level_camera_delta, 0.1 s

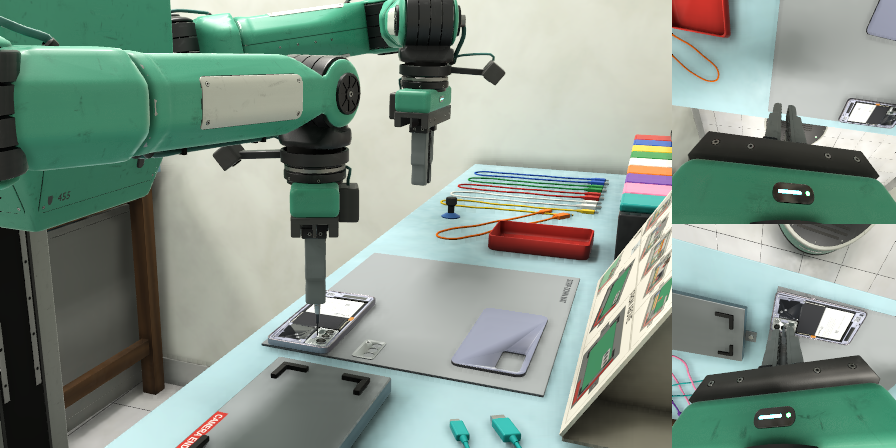R -21 274 747, 0 100 0, -2 0 100, 8. L 119 205 1019, 0 100 0, -40 0 -92, 8. Base. Camera 337, 0 26 97, 100 0 0

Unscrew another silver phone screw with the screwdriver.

R500508499500438500492 L501500500500500500501 B500500500
